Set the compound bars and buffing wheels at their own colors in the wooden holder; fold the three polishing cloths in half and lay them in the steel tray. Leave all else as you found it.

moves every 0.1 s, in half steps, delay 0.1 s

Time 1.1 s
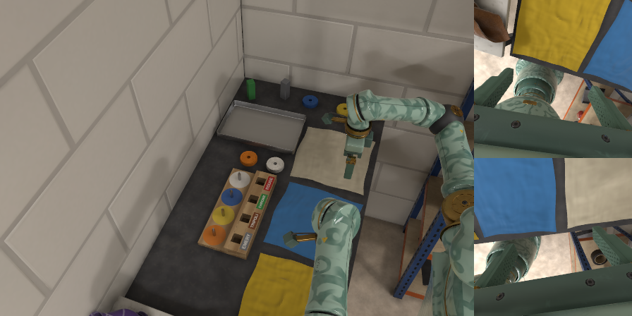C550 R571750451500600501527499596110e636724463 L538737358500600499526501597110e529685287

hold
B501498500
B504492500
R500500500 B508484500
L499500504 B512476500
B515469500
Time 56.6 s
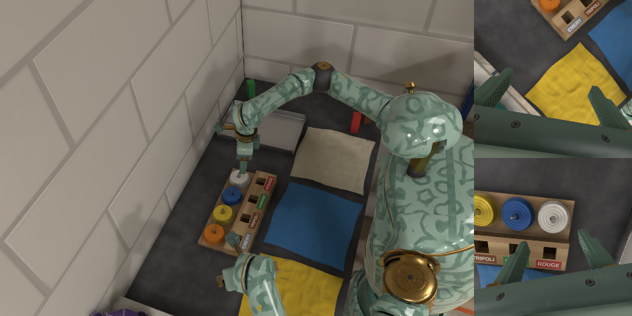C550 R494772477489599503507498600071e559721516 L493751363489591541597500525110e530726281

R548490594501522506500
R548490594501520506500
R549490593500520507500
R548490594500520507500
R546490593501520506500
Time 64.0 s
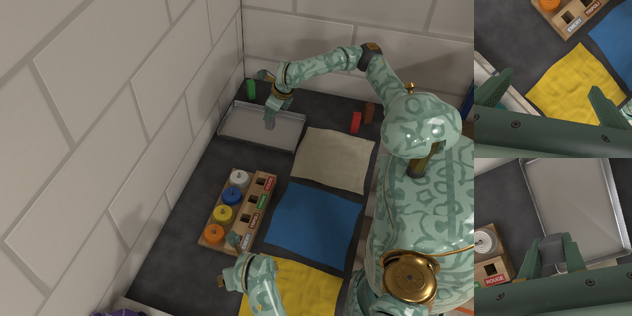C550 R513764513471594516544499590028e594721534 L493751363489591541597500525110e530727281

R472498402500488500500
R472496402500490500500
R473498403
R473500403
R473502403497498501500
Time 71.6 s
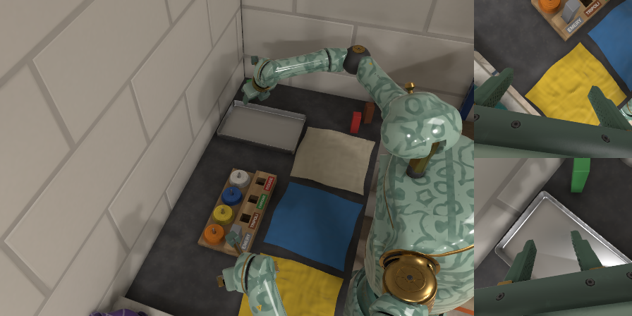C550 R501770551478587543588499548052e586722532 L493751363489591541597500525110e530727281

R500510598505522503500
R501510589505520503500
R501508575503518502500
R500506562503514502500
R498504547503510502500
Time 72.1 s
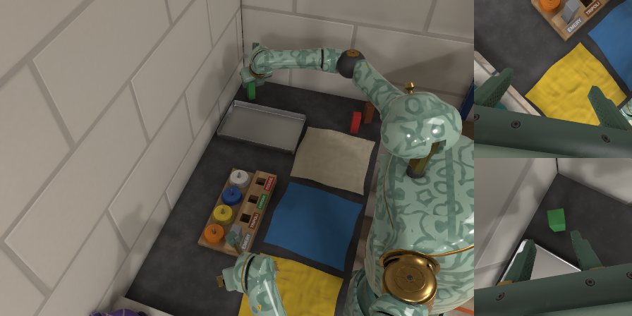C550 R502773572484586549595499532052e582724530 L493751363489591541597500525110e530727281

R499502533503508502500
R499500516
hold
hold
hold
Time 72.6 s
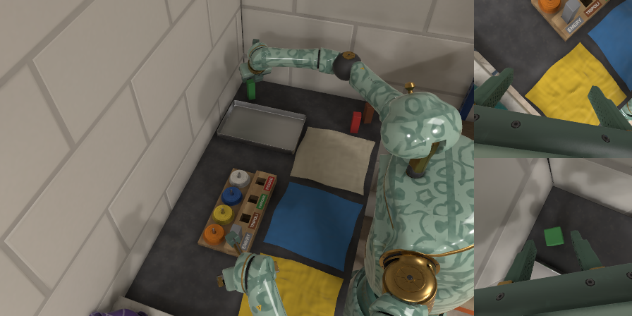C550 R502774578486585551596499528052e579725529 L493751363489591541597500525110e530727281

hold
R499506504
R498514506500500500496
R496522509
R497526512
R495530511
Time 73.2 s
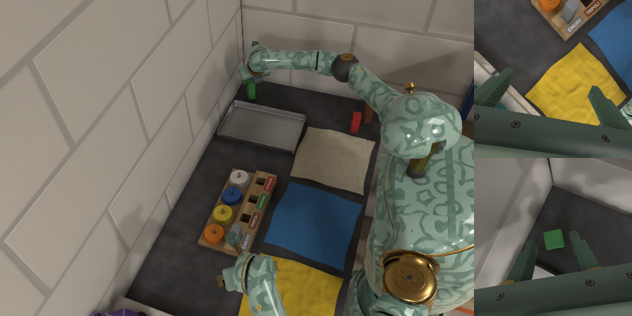C550 R501778580486585551596499528048e577727528 L493751363489591541597500525110e530727281

R498532511e487506494
R499528509
R498522506
R501518503
R501512503
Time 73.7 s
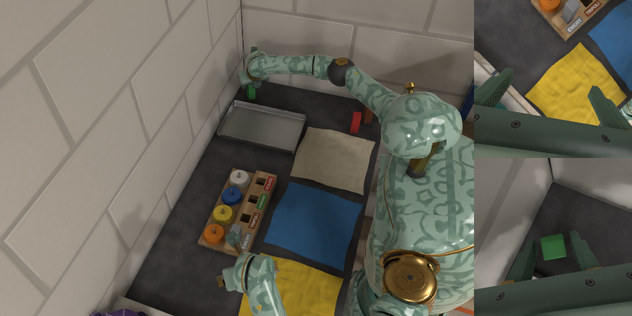C550 R500785583486585551596499528048e574729527 L493751363489591541597500525110e530727281

R502506501
hold
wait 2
R500498500500500500496
hold
hold
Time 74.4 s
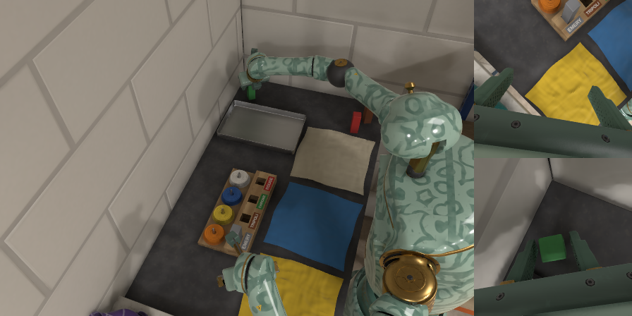C550 R500786583486585551596499528048e574730526 L493751363489591541597500525110e530727281

R501498498500500500496
hold
R502498501500500500496
hold
R500500500500500500496
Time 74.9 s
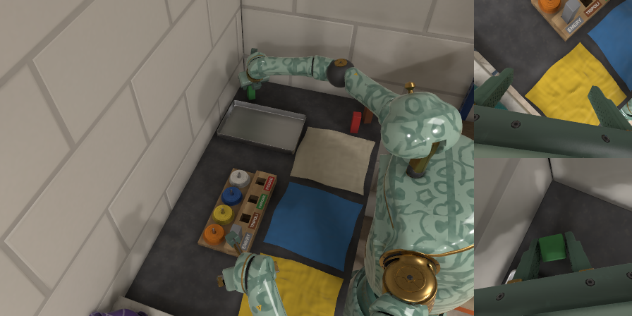C550 R500786583486585551596499528036e574730526 L493751363489591541597500525110e530727281

hold
R501498498500500500496
hold
R500498500499500502496
hold
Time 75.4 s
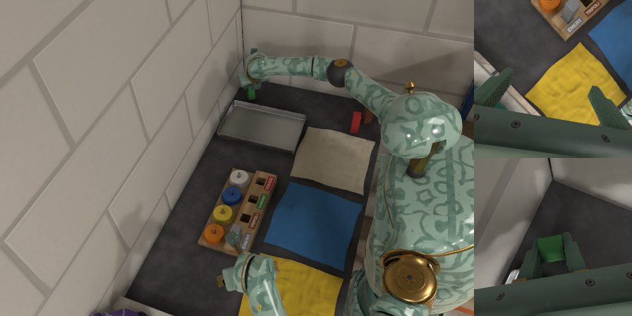C550 R500786583486585551596499528028e574730526 L493751363489591541597500525110e530727281

hold
R503498499
hold
hold
hold
R502478497
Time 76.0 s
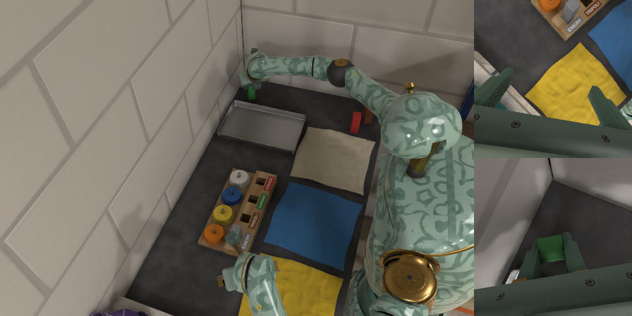C550 R500786583485585550596500528028e574730527 L493751363489591541597500525110e530727281

R506458492
R506438487
R507426483
R508420474501496498500
R509426458501490498500
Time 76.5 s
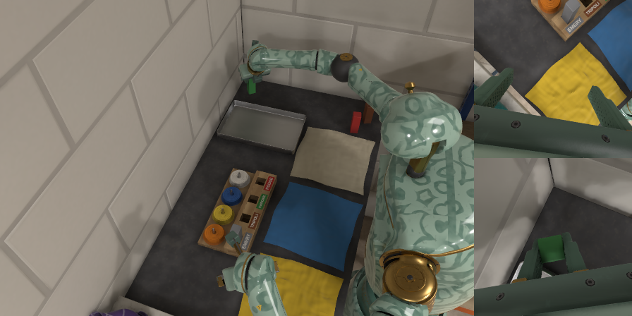C550 R501774580485585550596500528028e578725529 L493751363489591541597500525110e530727281

R507450435500480500500
R505476412498472499500
R504490400498466499500e539490514
R502496396498464499500
R503498394498464499500
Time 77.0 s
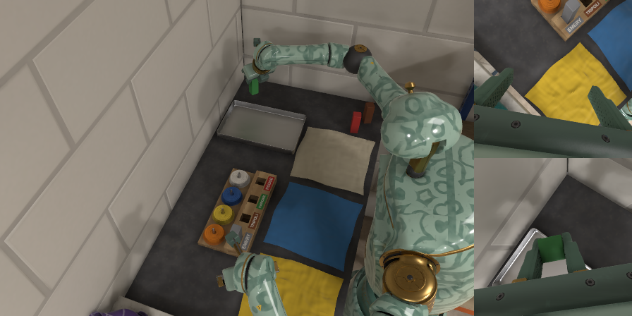C550 R503763562476585547588499547028e588720533 L493751363489591541597500525110e530727281

R504498392498462499500
R504500392498462499500
R504500392498462499500
R505498391498462499500
R505498391498462499500
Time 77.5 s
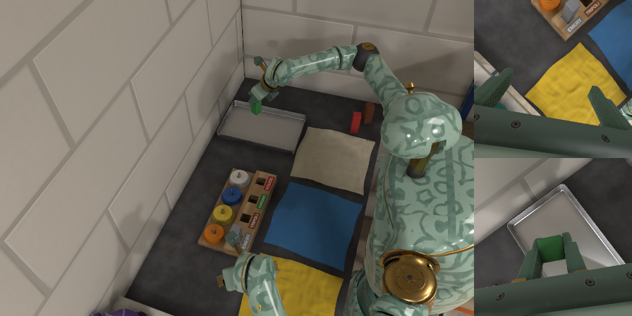C550 R503763531461585535565499576028e593721534 L493751363489591541597500525110e530727281

R505498391500462500500
R504500392500464500500e482494495
R502500393498470499500e472486491
R497502392498478499500e453488483
R494504393498488499500
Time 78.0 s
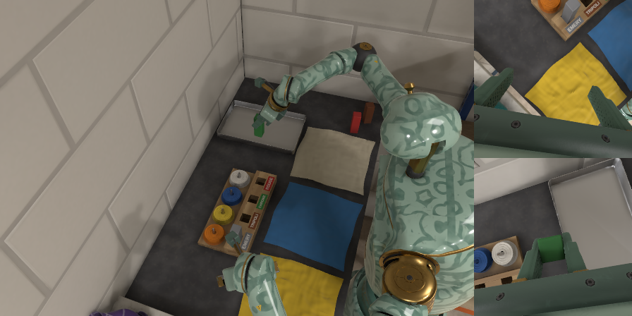C550 R503762502452585521538499592028e586719532 L493751363489591541597500525110e530726281

R489508394
R485508396
R486506395
R488506396
R488508399
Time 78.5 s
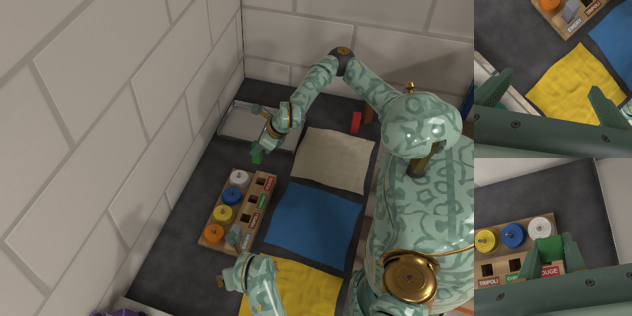C550 R500764476452586519535499594028e569716523 L493751363489591541597500525110e530726281

R487512407
R489516418
R492524440
R495532461
R499534480
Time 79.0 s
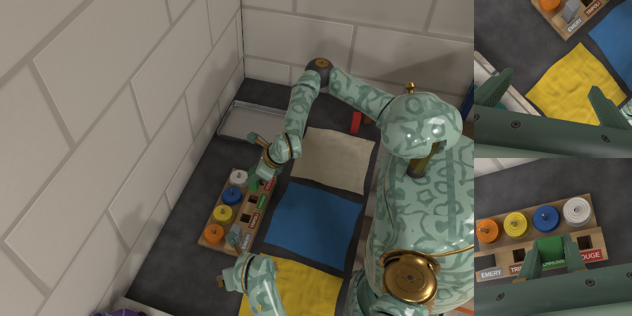C550 R497769453452585519535499594028e552714508 L493751363489591541597500525110e530726281

R499528490
R499516497
hold
hold
hold
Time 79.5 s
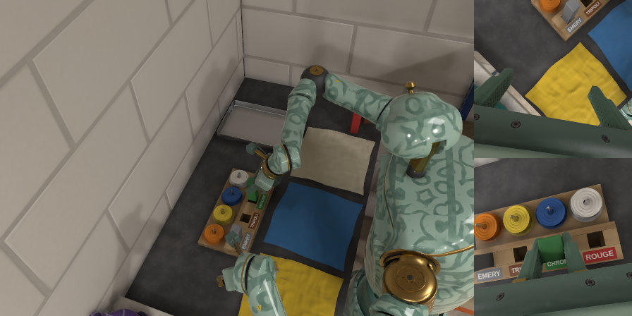C550 R496775450452585519535499594028e550718505 L493751363489591541597500525110e530726281

R501500498
R501502498
R501506498
R501508498
R501510498
R503512499
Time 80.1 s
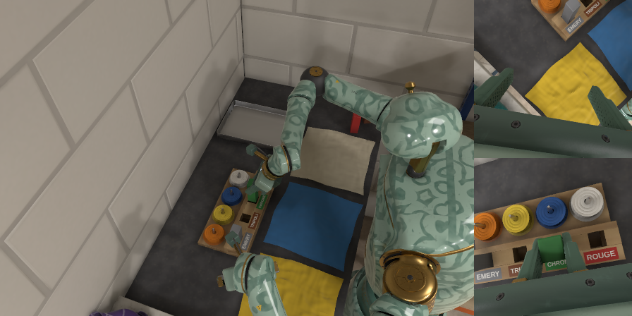C550 R496777449451585519535499594028e549719505 L493751363489591541597500525110e530726281

R502514501
R502514501
R500512500
R501510498
R501508498
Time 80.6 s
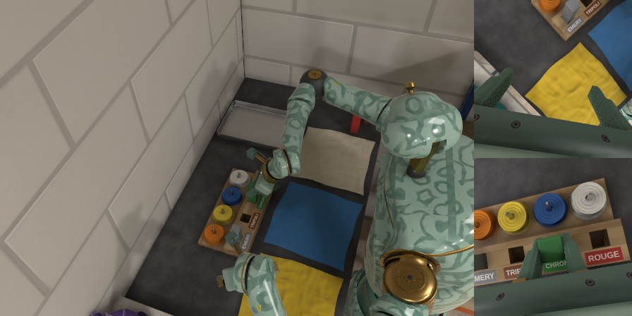C550 R496781449452585519535499594028e549722505 L493751363489591541597500525110e530726281

R502508501
R502506501
hold
R501500498
hold
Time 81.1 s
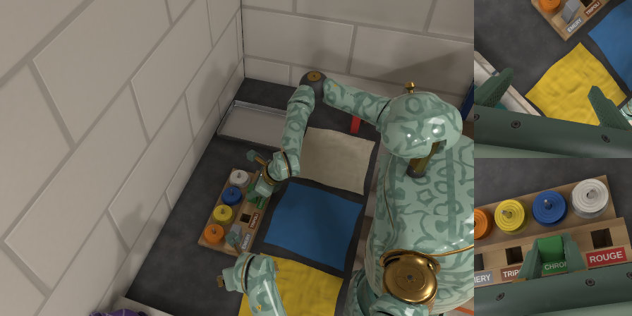C550 R496783449452585519535499594028e549723505 L493751363489591541597500525110e530726281

hold
hold
R502498501500500500518
hold
hold
hold
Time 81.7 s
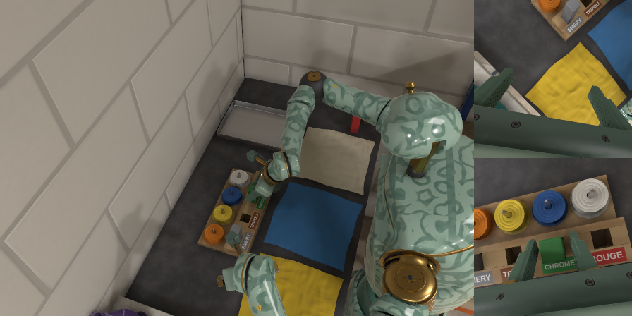C550 R496783449452585519535499594046e549723505 L493751363489591541597500525110e530726281

hold
hold
R503480499
R506460499500500500505
R510444499
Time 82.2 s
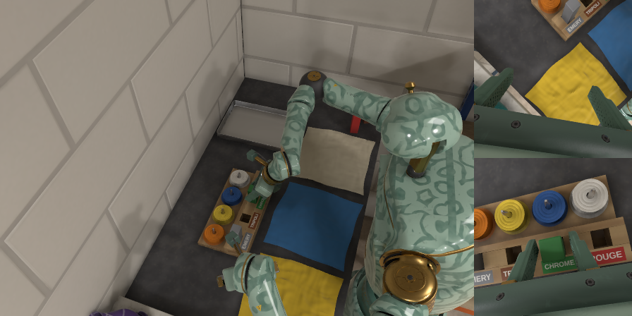C550 R496780449452585519535499594049e549720505 L493751363489591541597500525110e530726281

R516440506499500497500
R529450524498498492500
R545464544498498489500
R560482561496496485500
R566494570493496481500
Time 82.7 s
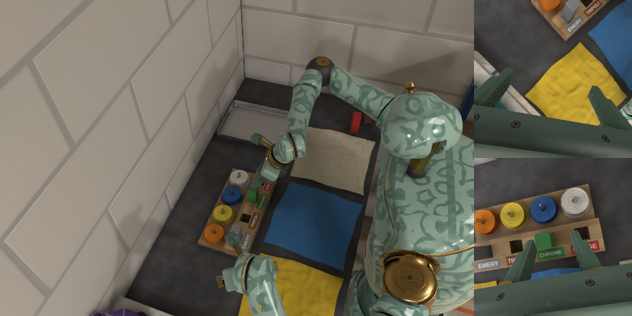C550 R504767456456588517534499594051e559713514 L493751363489591541597500525110e530726281

R569500577494496479500
R569500577494496479500
R570500575494498479500
R570500575494498479500
R571500578494496479500
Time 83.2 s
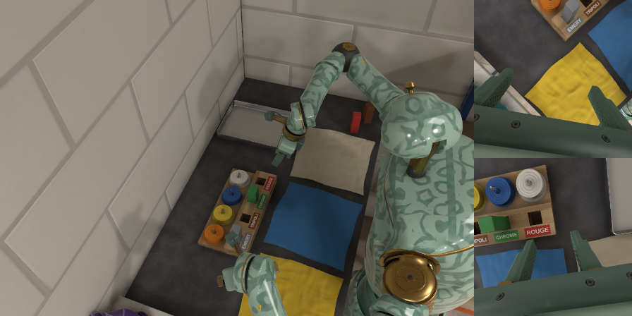C550 R522767476472596510530499595051e583715530 L493751363489591541597500525110e530726281

R571500578494496479500
R570500575494496479500
R571500574494496479500
R576502570496498481500
R582504564496498481503
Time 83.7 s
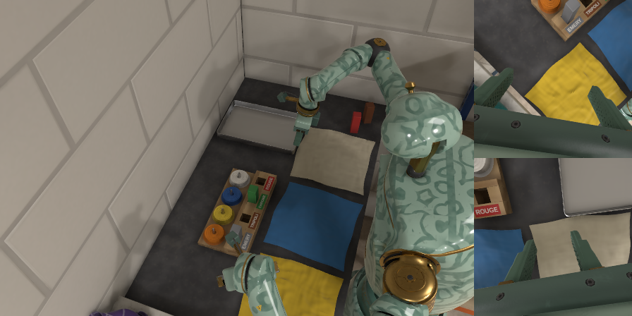C550 R539767494488599503527500596051e603718536 L493751363489591541597500525110e530726281

R587508558496496481500
R591510555498496482500
R592512554498498482500
R592512554498498482500
R592512554496496481500
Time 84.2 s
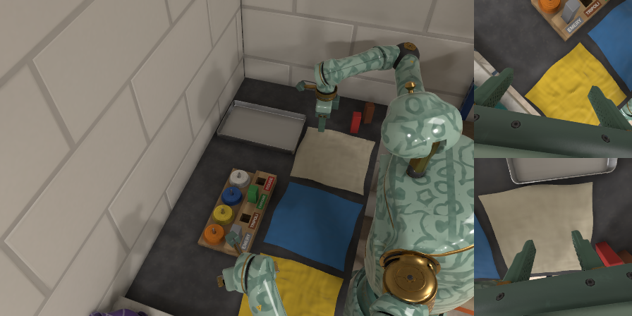C550 R563769510504600499524500597054e628724535 L493751363489591541597500525110e530726281

R590510553496496481503e573520477
R587510550497498483500
R578510545498498484500
R568508538498496484500e546486478
R557506533499498487500e539474481
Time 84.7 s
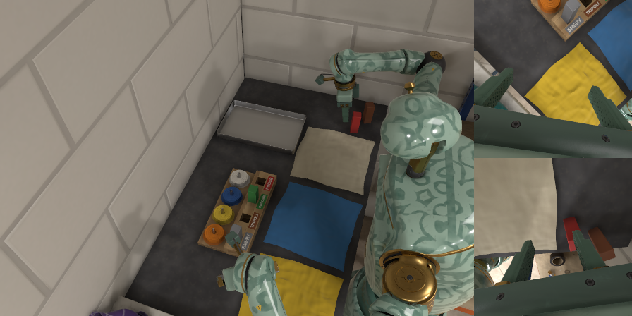C550 R587772524519598496521500598057e649727527 L493751363489591541597500525110e530727281

R546504525499498490500e527476484
R531504518e518482488
R515502510499500497500
R505500503
hold
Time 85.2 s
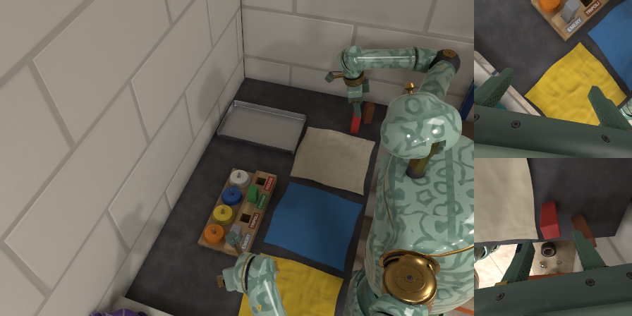C550 R596773529525597495519500598057e654723524 L493751363489591541597500525110e530727281

hold
R501510498501498498497
R502522497500498500496
R502534497500496500496
R504540498500496500496
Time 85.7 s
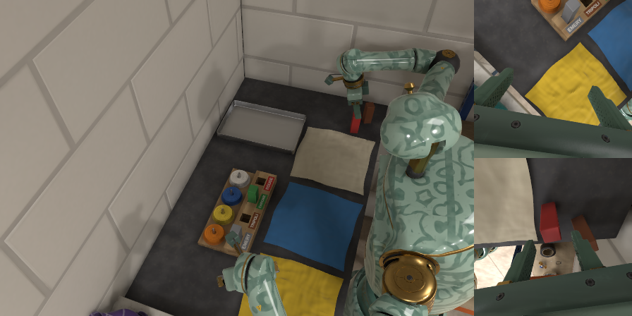C550 R596778529526596496518500598050e654724524 L493751363489591541597500525110e530727281

R501540498
R501534498e500514500
R501526498e500514500
R500520500e500510500
R500510500
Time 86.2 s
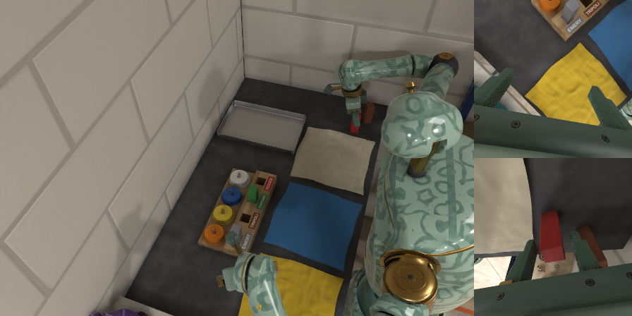C550 R597786528526596496517500599049e654727524 L493751363489591541597500525110e530726281

R500502500
hold
hold
R500500500500500500496
hold
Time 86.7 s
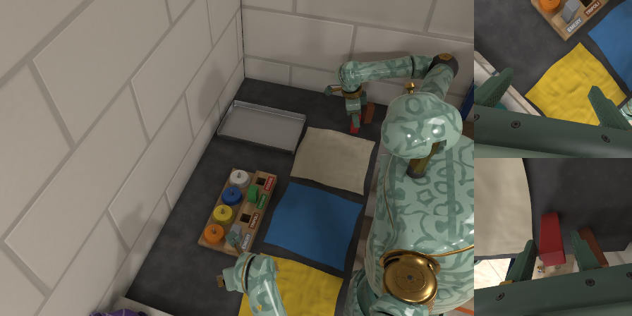C550 R596787528526596496517500599045e654727524 L493751363489591541597500525110e530727281

R500498500500500500496
hold
R501500498500500500496
hold
R502498501500500500496
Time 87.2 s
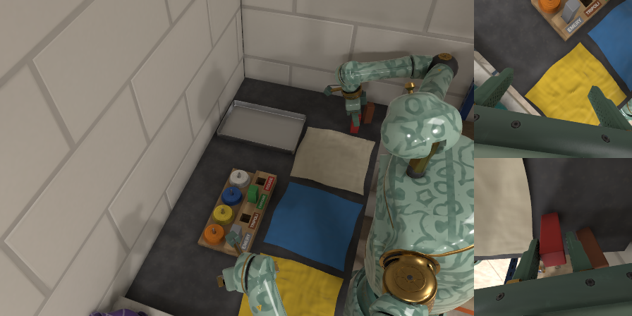C550 R596787528526596496517500599037e653727524 L493751363489591541597500525110e530727281

R502498501
R500500500500500500496
hold
R500500500500500500496
hold
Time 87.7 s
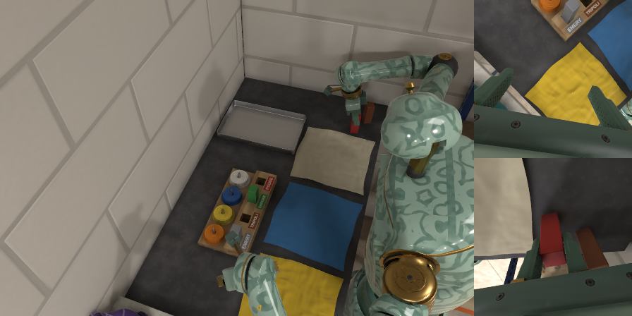C550 R596787528526596496517500599028e653727524 L493751363489591541597500525110e530727281

hold
hold
R501498498502500501496
hold
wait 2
R498482499
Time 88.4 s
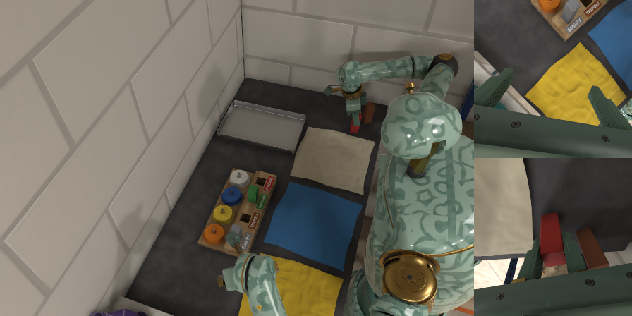C550 R596787528526597496517499599028e654727524 L493751363489591541597500525110e530727281

R495462497
R490446493
R483436489498500499500
R468442479
R452458468500502500500
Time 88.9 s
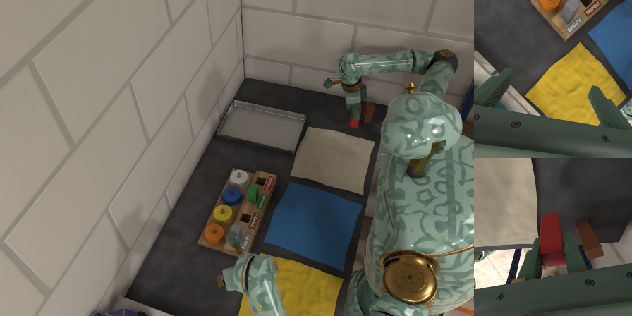C550 R593774526526597496517500599028e650722527 L493751363489591541597500525110e530727281

R435476457500504500500
R424488447498506499500
R421496445500506500500
R418496446500506500500
R418496446500506500500
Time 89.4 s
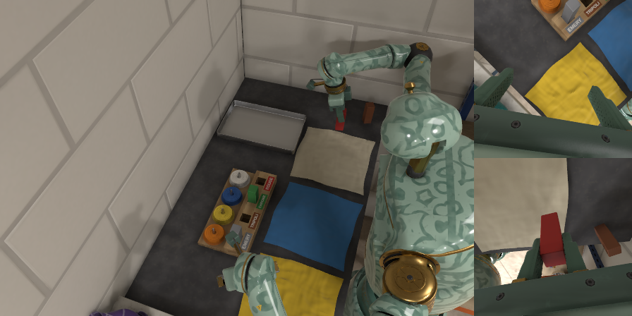C550 R574770514526596495521499598028e626723535 L493751363489591541597500525110e530727281

R418496446
R418494446499504502500
R420494447501506503500e398502495
R420494447502506501500
R420494447502506501500
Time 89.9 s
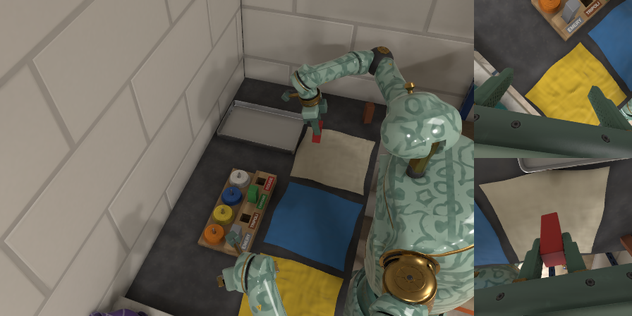C550 R552769499526596494526499597028e597726535 L493751363489591541597500525110e530727281

R418496446499506502500
R418496446499506502500
R420496447
R420494447502504501500
R419494449502506501500
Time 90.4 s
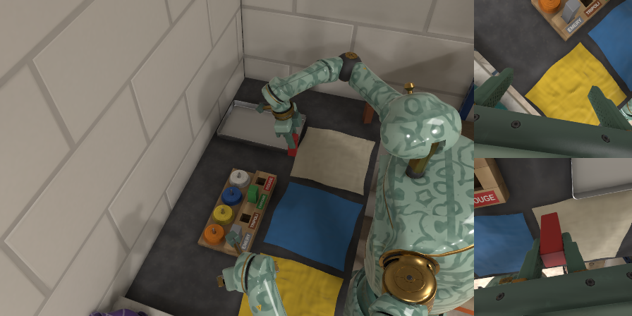C550 R529768484526596493530499595028e572725526 L493751363489591541597500525110e530727281

R419496449501506503500
R427504451501506503500
R436512455
R452522463
R468528472
